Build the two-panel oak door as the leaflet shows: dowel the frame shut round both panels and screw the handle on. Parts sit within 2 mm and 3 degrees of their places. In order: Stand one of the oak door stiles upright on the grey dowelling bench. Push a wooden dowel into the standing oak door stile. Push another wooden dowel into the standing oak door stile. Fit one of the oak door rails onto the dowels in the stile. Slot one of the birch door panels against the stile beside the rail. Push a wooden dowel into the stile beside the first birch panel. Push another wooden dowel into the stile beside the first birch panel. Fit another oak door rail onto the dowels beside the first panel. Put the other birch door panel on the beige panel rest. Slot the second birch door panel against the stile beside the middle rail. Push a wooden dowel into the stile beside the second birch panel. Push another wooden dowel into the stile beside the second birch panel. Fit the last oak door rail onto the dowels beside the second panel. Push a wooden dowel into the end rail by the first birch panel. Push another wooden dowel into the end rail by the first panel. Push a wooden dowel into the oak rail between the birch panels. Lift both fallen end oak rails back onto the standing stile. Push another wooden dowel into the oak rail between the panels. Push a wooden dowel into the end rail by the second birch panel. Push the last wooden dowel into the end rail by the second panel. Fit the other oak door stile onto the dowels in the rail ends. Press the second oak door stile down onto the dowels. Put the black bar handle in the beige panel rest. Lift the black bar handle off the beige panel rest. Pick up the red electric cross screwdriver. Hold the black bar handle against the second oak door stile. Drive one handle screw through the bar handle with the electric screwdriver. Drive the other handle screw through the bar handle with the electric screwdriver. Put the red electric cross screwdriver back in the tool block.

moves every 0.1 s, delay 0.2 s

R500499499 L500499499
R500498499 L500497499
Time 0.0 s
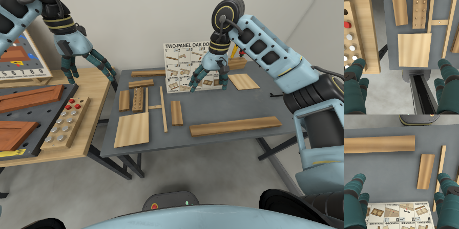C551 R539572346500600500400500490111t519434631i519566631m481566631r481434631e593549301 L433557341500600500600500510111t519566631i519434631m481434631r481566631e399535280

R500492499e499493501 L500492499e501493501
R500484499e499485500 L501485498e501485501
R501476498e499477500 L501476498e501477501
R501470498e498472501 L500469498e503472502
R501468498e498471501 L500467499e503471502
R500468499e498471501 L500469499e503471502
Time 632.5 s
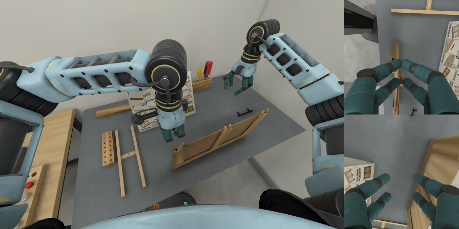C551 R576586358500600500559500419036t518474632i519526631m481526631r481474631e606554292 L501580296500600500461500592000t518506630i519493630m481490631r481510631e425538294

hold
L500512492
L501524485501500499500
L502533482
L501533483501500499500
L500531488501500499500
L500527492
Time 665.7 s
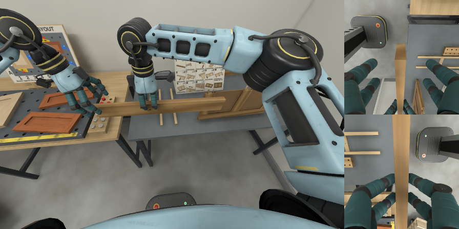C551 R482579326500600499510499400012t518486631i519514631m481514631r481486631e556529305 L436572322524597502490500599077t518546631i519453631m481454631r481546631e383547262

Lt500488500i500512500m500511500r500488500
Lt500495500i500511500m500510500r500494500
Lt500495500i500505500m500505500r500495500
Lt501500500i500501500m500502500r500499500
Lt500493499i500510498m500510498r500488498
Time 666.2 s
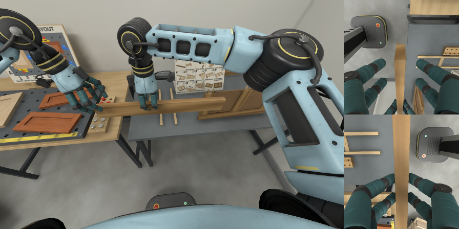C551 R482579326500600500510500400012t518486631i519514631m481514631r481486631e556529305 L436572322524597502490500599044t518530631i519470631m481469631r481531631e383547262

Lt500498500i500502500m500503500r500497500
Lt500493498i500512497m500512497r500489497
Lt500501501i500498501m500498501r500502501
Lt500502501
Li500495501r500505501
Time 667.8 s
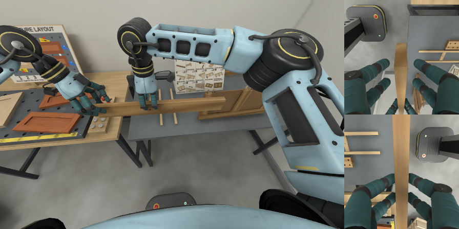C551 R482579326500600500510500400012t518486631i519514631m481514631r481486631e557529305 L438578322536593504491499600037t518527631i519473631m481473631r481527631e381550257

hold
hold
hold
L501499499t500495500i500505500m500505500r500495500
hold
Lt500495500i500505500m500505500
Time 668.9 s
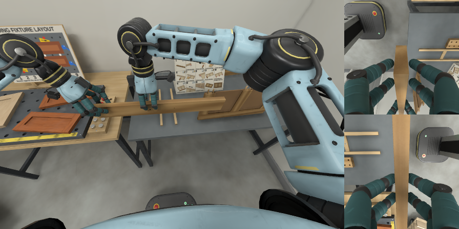C551 R482579326500600499510500400012t518486631i519514631m481514631r481486631e556529305 L438579322538592504491499600021t518518631i519481631m481481631r481520631e380551256

Lt500499500i500502500m500505500r500496500
Li500500499m500499500r500496501
Lt500494498i500508497m500508497r500494498
Lt500482492i500525488m500524488r500478489
Lt500474486i500538477m500538477r500465478
Lt500472483i500541472m500540472r500462473
Lr500463474
Lt500473484
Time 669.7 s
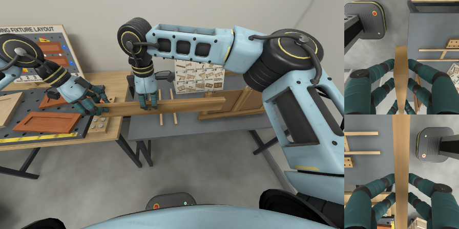C551 R482579326500600500510500400012t518486631i519514631m481514631r481486631e556529305 L438579322538592504491499600012t518513630i519485631m481485631r481514630e380551256

hold
Rt500526487i500460469
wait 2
B501498500
B503493500
B506486501
R504499500500501500500 B509479501
B512471501
B515464501
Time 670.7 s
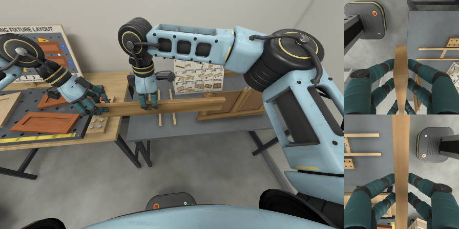C551 R483579327500600500510500400012t518486631i519514631m481514631r481486631e557529305 L439579322538592504491499600012t518513630i519485631m481485631r481514630e381551257

B518458502
B521453502
B523448502
B524443502
B526439502
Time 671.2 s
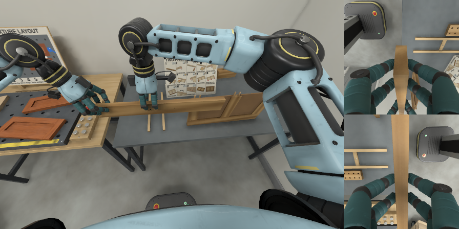C551 R483579327500600500509500400012t518486631i519514631m481514631r481486631e555529304 L438579322538592504491499600012t518513630i519485631m481485631r481514630e378551256

B527436502
B528434502
B529433502
B529433503
Lt500474485m500540472 B529434503
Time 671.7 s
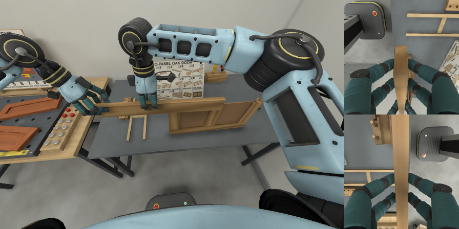C551 R483579326499600500509500400012t518486631i519514631m481514631r481486631e557529305 L438579322538592504491499600012t518513630i519485631m481485631r481514630e380551256

B528435502
B527438502
B525441502
B524444502
B522449502
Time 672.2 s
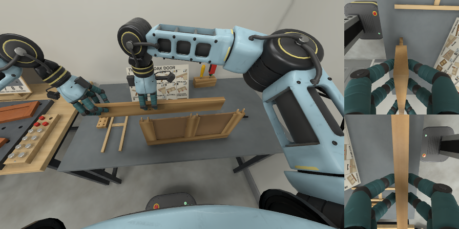C551 R482579326499600500509500400012t518486631i519514631m481514631r481486631e556529305 L438579322538592504491499600012t518513630i519485631m481485631r481514630e380551256

B520454502
B517460501
B514467501
B511474501
B508481501
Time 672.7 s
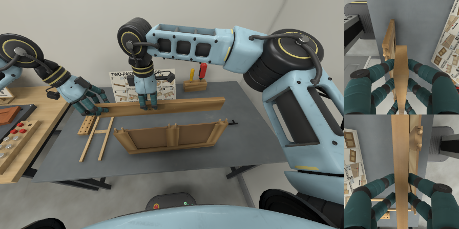C551 R482579326499600500509500400012t518486631i519514631m481514631r481486631e554529304 L438579322538593504491499600012t518513630i519485631m481485631r481514630e378551255

B505488501
R499498498
hold
hold
hold
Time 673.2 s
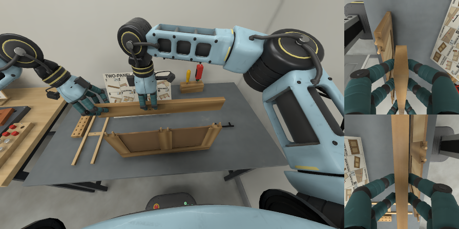C551 R482579326499600500509500400012t518486631i519514631m481514631r481486631e556529305 L438579322538593504491499600012t518513630i519485631m481485631r481514630e380551256

hold
hold
hold
hold
hold
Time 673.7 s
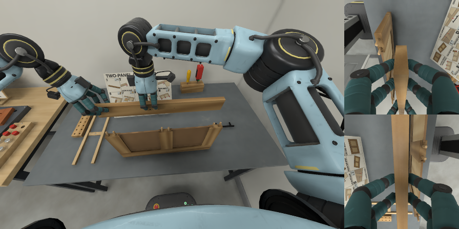C551 R482579326499600500509500400012t518486631i519514631m481514631r481486631e556529305 L438579322538592504491499600012t518513630i519485631m481485631r481514630e380551256

R503500489500500499500 L502502489500500499500
R505501480500500498500 L505505480
R506502473500501497500 L506506473500500498500
R506502471500501497500i500460468m500460472 L506507471500500498500
R505503472500501497500 L505508473500500498500
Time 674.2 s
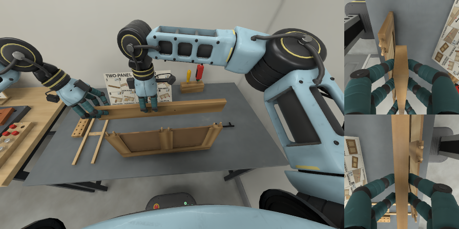C551 R483580321501600500509500400012t518486631i519514631m481514631r481486631e558528305 L439581317539592504491499600012t518513630i519485631m481485631r481514630e379551252

R505505476 L504510477500501498500
R504508482499500498500 L504511482
R504510487499500498500 L503513487
R503508492 L502509492500500499500t500474486r500462473
hold
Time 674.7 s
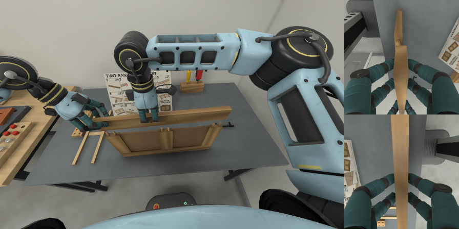C551 R485582313503600500509500400012t518486631i519514631m481514631r481486631e559528305 L440585309541591504492499600012t518513630i519485631m481486631r481514630e377551245

L501501498
hold
hold
hold
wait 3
R502499499
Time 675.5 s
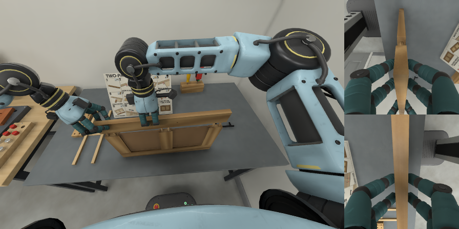C551 R485584312504600499509499400012t518486631i519514631m481514631r481486631e559528305 L440587308542591504492500600012t518513630i519485631m481486631r481514630e376552243

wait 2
R502499500 L501500499
R502500500 L501501499500500501500
R502501499 L501502499
R502502499 L501502499
R502502499 L501502499
R502502499 L501502499
R502502499 L501502498
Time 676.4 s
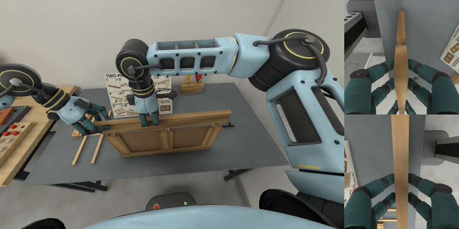C551 R485585312504600499509499400012t518486631i519514631m481514631r481486631e559529306 L440587308542591504492500600012t518513630i519485631m481486631r481514630e376552243

R502502499 L501502498
hold
L501501499
R501499499
Lt500475487m500540471r500462472
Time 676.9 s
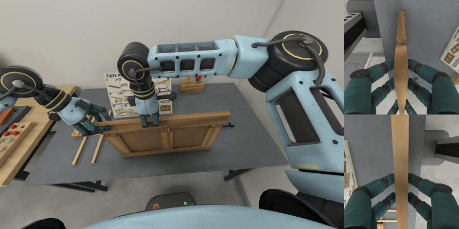C551 R485586312504600500509499400012t518486631i519514631m481514631r481486631e559529306 L440588308541591504492500600012t518513630i519485631m481486631r481514630e376552243

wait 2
R501500499500500500500t500514495i500476487m500477489r500523489
Rt500499500i500499500m500501500r500501500
Rt500498500i500502500m500502500r500498500
Rt500496500i500504500m500504500r500496500
Rt500490499i500510499m500509499r500490499
Rt500490499i500511499m500511499r500489499
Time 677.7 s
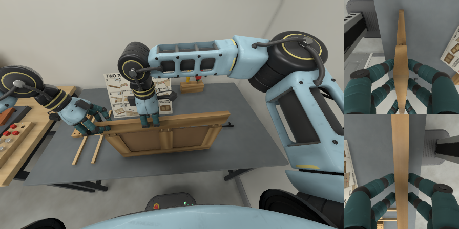C551 R485586312503600499509499400016t518484631i519516631m481516631r481484632e559530306 L440588308541591504492500600012t518513630i519485631m481486631r481514630e376552243

Rt500493500i500507500m500507500r500492500
Rt500498500r500497500
hold
hold
hold
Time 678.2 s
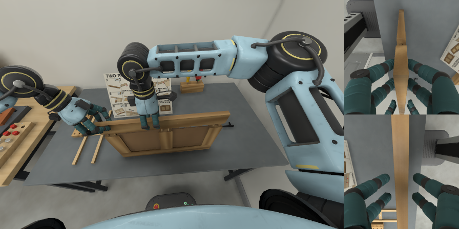C551 R485586312504600499509499400036t518473631i519526631m481526631r481474631e559530306 L440588308541591504492500600012t518513630i519485631m481486631r481514630e376552243

hold
R515497500500500501500
R540493503500500503500
R563491506500500506500 L501500499
R576493507499500509500
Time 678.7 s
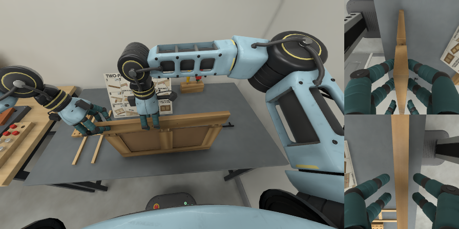C551 R486586312504600499509499400036t518474631i519526631m481526631r481474631e560529306 L440588308541591504492500600012t518513630i519485631m481486631r481514630e376552243

R580497507499500512500
R580501507498500514500
R580504507498500516500
R581505507498500516500
R581506507498500516500
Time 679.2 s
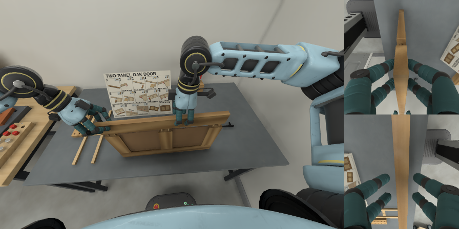C551 R514584315489599499509500400036t518474631i519526631m481526631r481474631e595534298 L440589308541591504492500600012t518513630i519485631m481486631r481514630e376552243

R581506507498499516500
R567505506499499514500
R542503503
hold
hold
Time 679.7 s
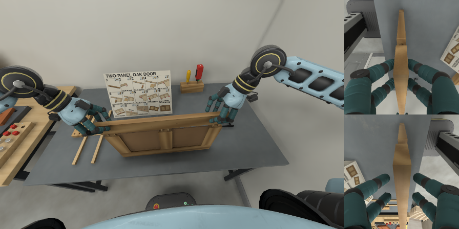C551 R546586319465594497509500400036t518474631i519526631m481526631r481474631e622546271 L440589308541591504492500600012t518513630i519485631m481486631r481514630e376552243

R501500499
hold
hold
Rt500504500i500495500m500495500r500505500
hold
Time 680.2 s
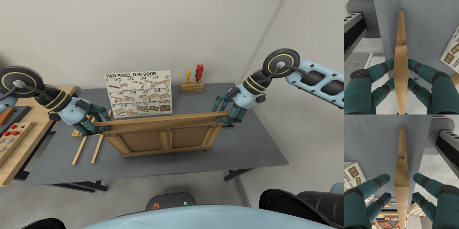C551 R551587319462593496510500400036t518474631i519526631m481526631r481474631e624547266 L440589308541591504492500600012t519513630i519485631m481486631r481514630e376552243

Rt500504500i500495500m500495500
Rt500504500i500495500m500495500r500505500
Rt500504500i500495500m500495500r500505500
Rt500504500i500495500m500495500
Rt500504500i500495500m500495500r500505500
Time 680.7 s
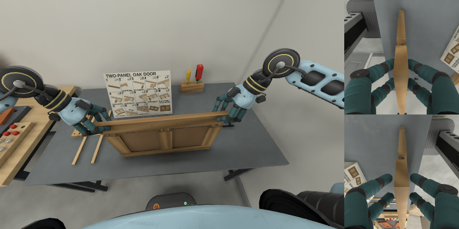C551 R551587319462593496510500400024t518479631i519520631m481520631r481480631e624547267 L440589308541591504492500600012t519513630i519485631m481486631r481514630e376552243

Rt500504500i500495500m500495500r500505500
Rt500504500i500500501m500498500r500502500
Rt500504499i500493498m500492498r500507498
Rt500514494i500476488m500476488r500523489
Rt500523487i500463476m500463476r500536477
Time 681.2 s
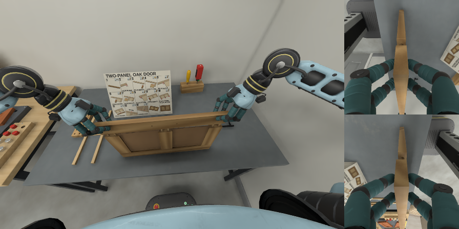C551 R551587319462593496510500400014t518485631i519515631m481515631r481485631e624547267 L440589308541591504492500600012t519513630i519485631m481486631r481514630e376552243

Rt500526485i500460472m500460472r500540473 Lt500476488r500462471
Rr500539473
R501499499
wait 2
R501498499
R501497499
hold
R501498498
hold
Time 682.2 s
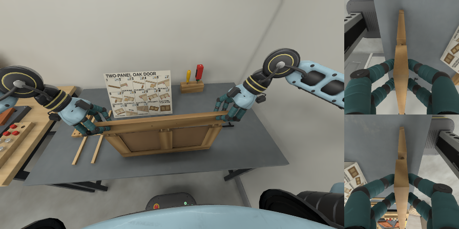C551 R551587319462593496510500400012t518486630i519514631m481514631r481486630e624547266 L440589308541591504491500600012t519513630i519485631m481486631r481514630e376552243

R501499497
hold
hold
hold
hold
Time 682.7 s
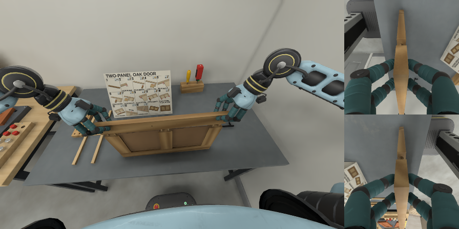C551 R551587318462593496510500400012t518486630i519514631m481514631r481486630e624547266 L440589308541591504492500600012t519513630i519485631m481486631r481514630e376552243

hold
R501498499
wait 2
R500500499
R501501499
R501502498
R500502498
R500503498
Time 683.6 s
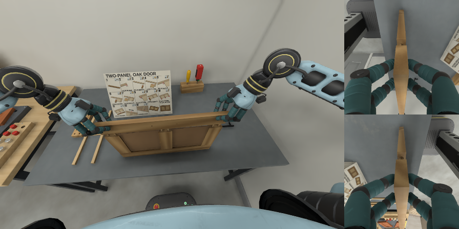C551 R551587318462593496510500400012t518486630i519514631m481514631r481486630e624547266 L440589308541591504492500600012t519513630i519485631m481486631r481514630e376552243

R500503499
hold
Rt500524487
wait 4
R500501499 L500500499
hold
R500502499 L500501499
hold
hold
R500503499 L500502499
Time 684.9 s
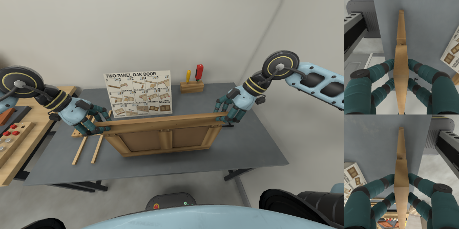C551 R551588319462592496510500400012t518486630i519514631m481514631r481486630e624548266 L440589308541591504492500600012t519513630i519485631m481486631r481514630e376552244

R500505500 L500504500
R500508500 L500507500
R499511501 L500510500
R499513501 L500512501
R499514501 L500513501
R499516502 L500515502t500473484m500539473r500463474
